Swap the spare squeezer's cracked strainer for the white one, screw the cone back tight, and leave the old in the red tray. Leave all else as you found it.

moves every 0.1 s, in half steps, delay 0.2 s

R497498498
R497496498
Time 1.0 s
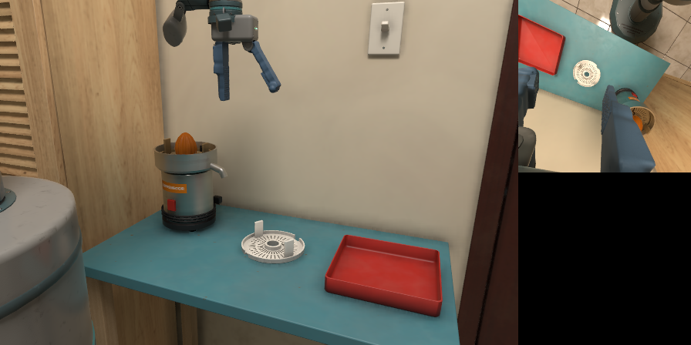C516 R484520447499600500404500527090e435404382

hold
Re500508500
Re498514499
Re498516496
Re496518495
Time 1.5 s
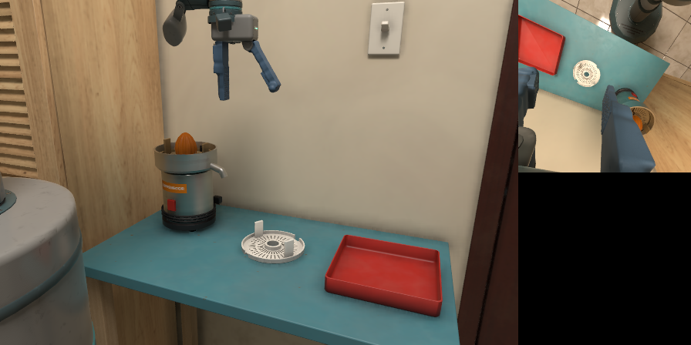C516 R484520447499600500404499527090e434405382

Re494520494
R498496499e494524494
Re494526494
Re493530493
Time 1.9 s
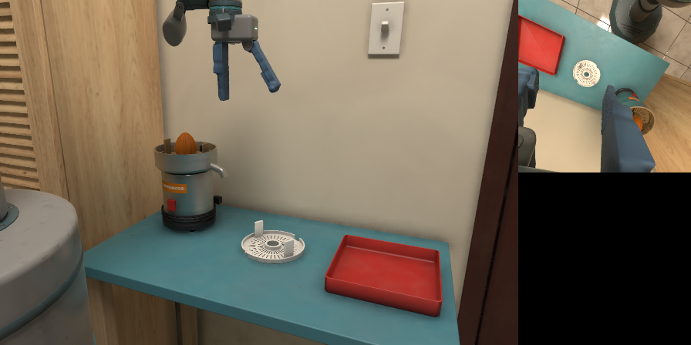C516 R484520447499600500404499527090e433408380

Re492532490
Re492534490
R497496498e492536490
Re494538491
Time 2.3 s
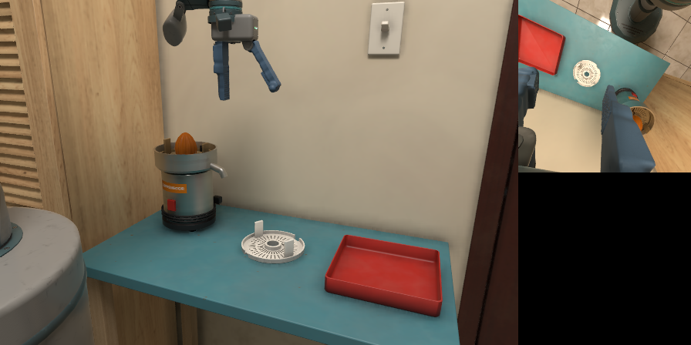C516 R484519447499600500404500527090e431414378

Re493538493
Re494538494
Re494538494
Re494538494
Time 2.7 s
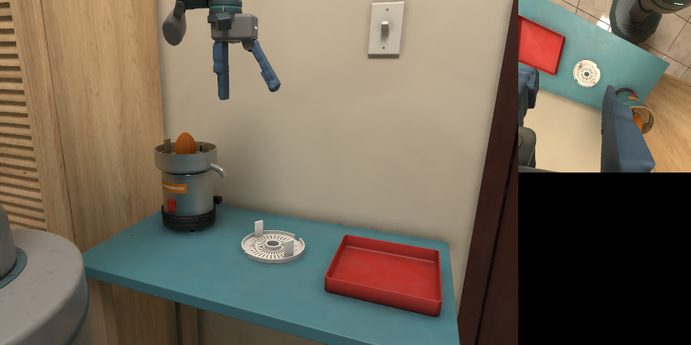C516 R484519447499600500404500527090e429421376

Re496538495
Re496538495
Re496540495
Re498542496
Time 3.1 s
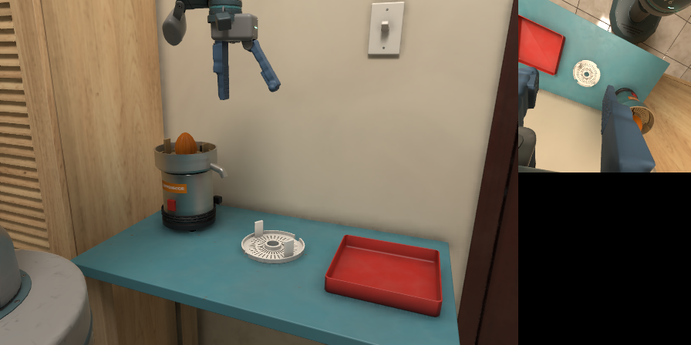C516 R484519447499600500404500527090e428431373

R497498498e497542498
Re497542498
Re498542499
Re498542499
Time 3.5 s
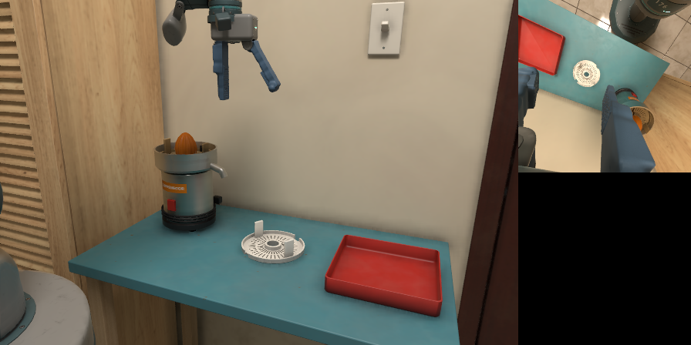C516 R484519447499600500404499527090e427438372

Re500542500
R499500497e500542500
Re502536501
Re501528503
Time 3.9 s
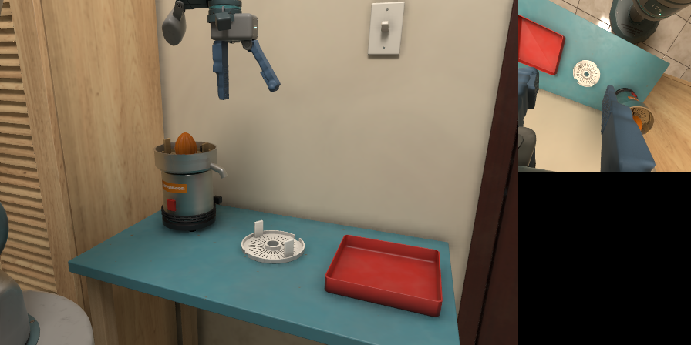C516 R484519447499600500404499527090e426446371

Re501522503
R497500498e501520503
Re501516503
hold
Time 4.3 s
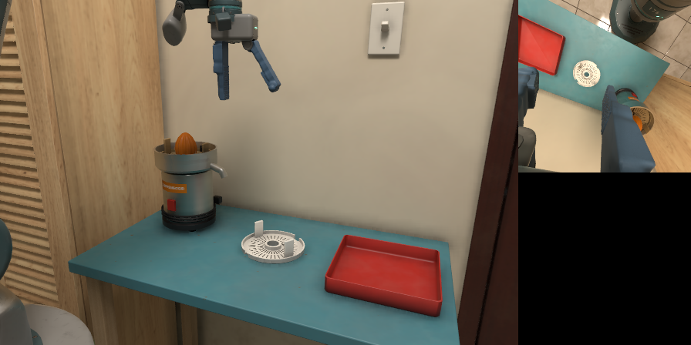C516 R484520447499600500404499527090e426452371

hold
hold
hold
R489502510507494497500
R478506524512484493500
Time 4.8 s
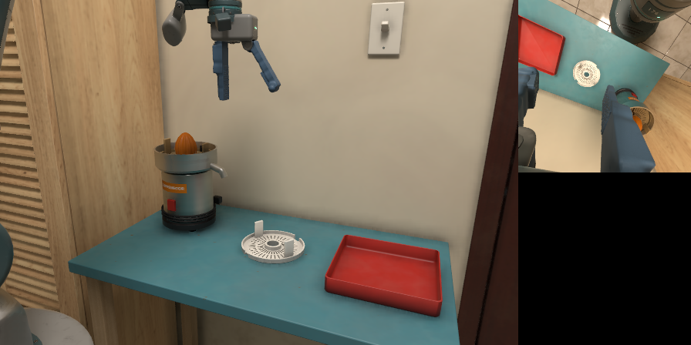C516 R484520447499600500404499527090e426454371

R461512546521468485500
R445518567527456480500
R433520578526448478500
R429522585518442479500
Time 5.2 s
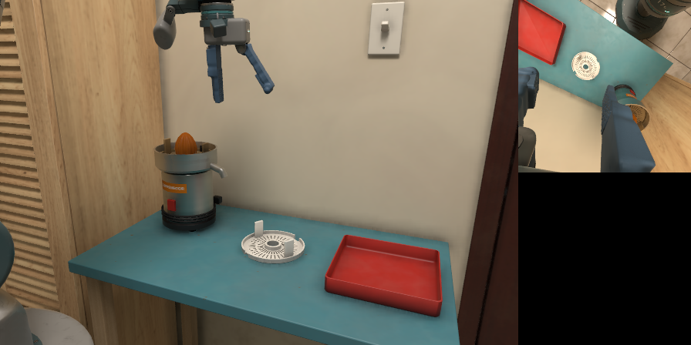C516 R478522454505599511401504511090e420452367

R426524586507442481500
R424526585498442484500
R424526582488442492500
R424528577479442499500
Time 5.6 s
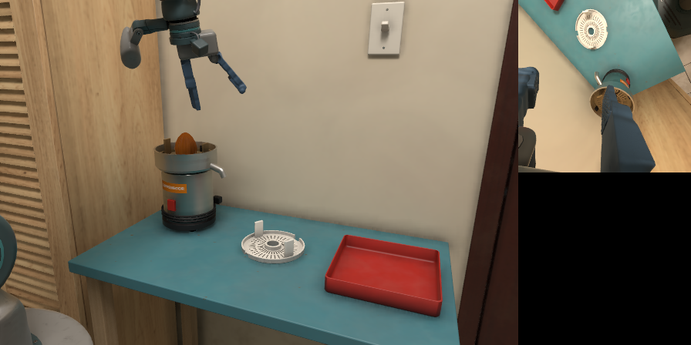C516 R463527471512596524406519471090e417453371

R427526572472444503500
R433524564469450508500
R451516547473464509500
R471510527483476508500
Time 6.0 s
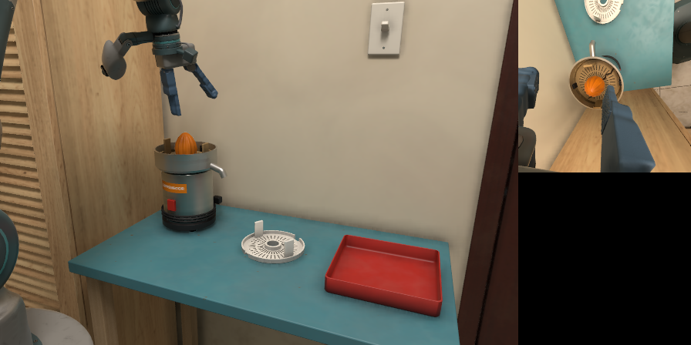C516 R449533486507599514424514437090e419458386

R485502509492488505500
hold
hold
hold
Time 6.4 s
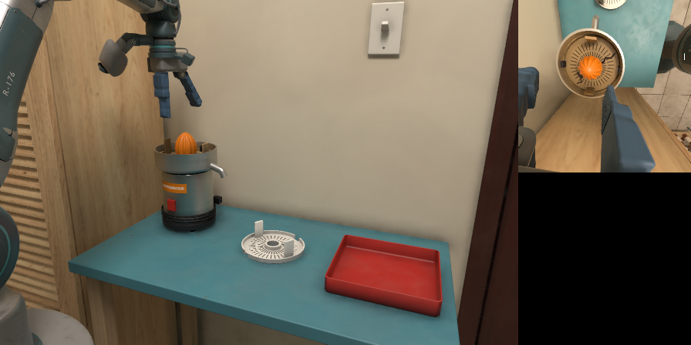C516 R442536493500600499438500422090e420465400

hold
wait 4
R500496496
R500494496
hold
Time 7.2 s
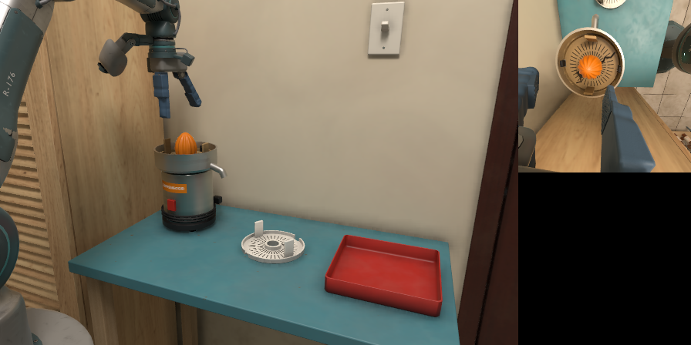C516 R441536493500600500438500422090e420466400

hold
hold
R500506500500512500478
R503514502500526500500
R506528506500550500500
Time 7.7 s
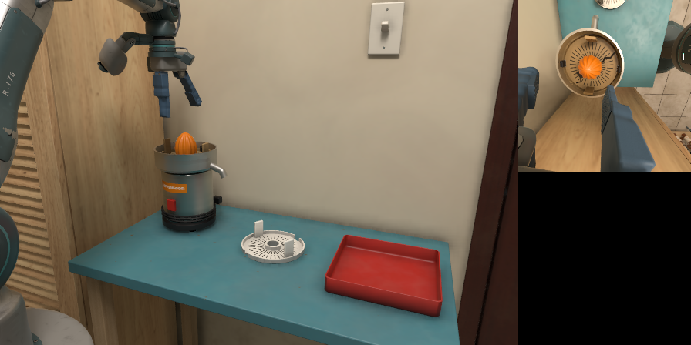C516 R442535493500600500438500422090e420465400

R508542510502570501500
R506560513502578501500
R502570516500574500500
R501566513501554498500
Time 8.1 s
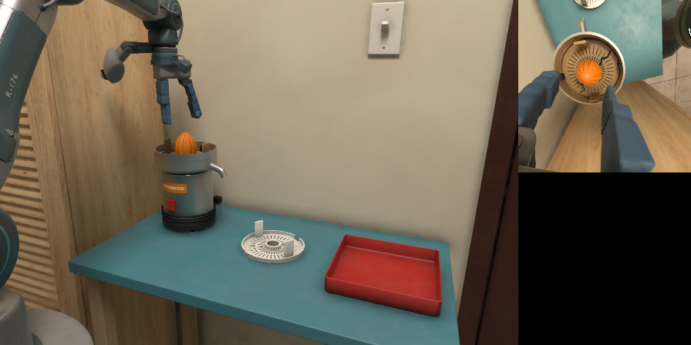C516 R443541495500600500415500447068e421467402

R503556507503530499500
R504538500
R506528499502502501500
R503514499
